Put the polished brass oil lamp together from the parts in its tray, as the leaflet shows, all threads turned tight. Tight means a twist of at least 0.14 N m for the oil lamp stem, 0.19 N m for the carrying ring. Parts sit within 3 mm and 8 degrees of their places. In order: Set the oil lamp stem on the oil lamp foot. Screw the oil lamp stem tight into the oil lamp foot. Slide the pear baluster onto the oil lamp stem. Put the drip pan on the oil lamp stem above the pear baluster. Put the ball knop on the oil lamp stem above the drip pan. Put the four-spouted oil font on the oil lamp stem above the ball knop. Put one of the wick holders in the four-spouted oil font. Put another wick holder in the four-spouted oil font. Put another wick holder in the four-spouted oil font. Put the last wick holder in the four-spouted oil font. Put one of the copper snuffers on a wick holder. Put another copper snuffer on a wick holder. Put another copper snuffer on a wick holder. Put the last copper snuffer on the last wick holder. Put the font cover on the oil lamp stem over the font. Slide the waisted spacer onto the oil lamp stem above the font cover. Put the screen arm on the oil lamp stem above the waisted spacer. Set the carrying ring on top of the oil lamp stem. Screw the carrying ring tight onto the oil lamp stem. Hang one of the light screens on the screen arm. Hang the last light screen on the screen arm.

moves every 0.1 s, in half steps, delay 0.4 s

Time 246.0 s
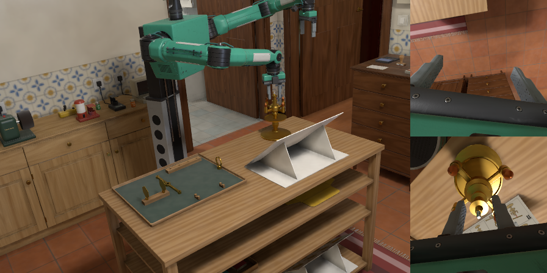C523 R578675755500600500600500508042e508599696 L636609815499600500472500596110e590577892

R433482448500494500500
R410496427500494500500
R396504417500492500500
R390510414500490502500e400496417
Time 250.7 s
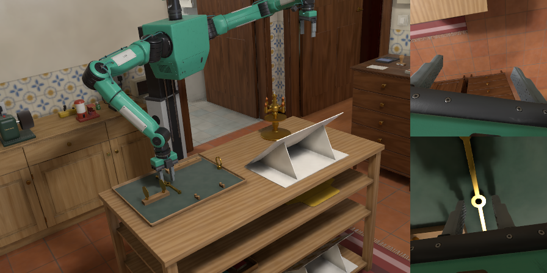C523 R439724643500600500581500559042e379600666 L636608814499600500472500596110e590577892

R500498502500500500460
R500498502500500500460
R498498502500500500460
hold
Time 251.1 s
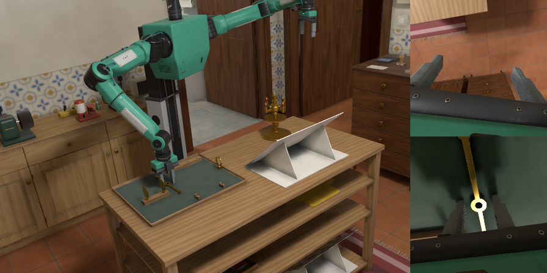C523 R439726643500600500581500559042e381601665 L636608814499600500472500596110e590577892

hold
hold
R500498500500500500470
hold
R500494502
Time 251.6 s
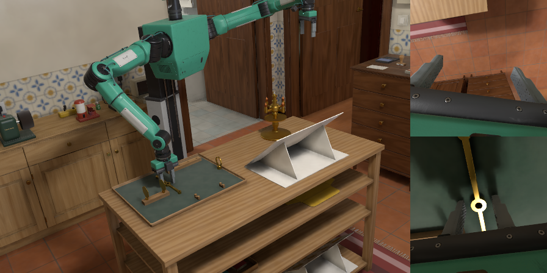C523 R439726643500600500581500559040e381601665 L636608814499600500472500596110e590577892

R501472504500502500500
R505446507500506500500
R519418520500514500500
R539402535500520500500
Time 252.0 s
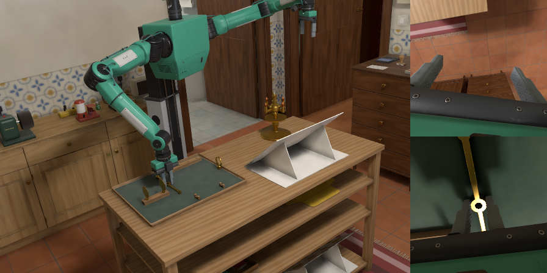C523 R439726643500600500581500559023e381601665 L636608814499600500472500596110e590577892

R561400550500526500500
R579410562500528500500
R588422569500530500500
R592430572502530500500
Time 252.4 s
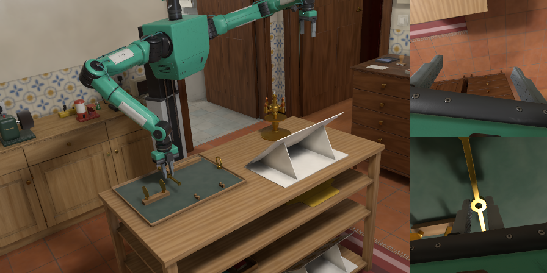C523 R442713645500600500585500553023e376598668 L636608814499600500472500596110e590577892

R595438574502532500500e564502463
R597444578502534500500e581498459
R599446580500534500500
R599450580500534500500
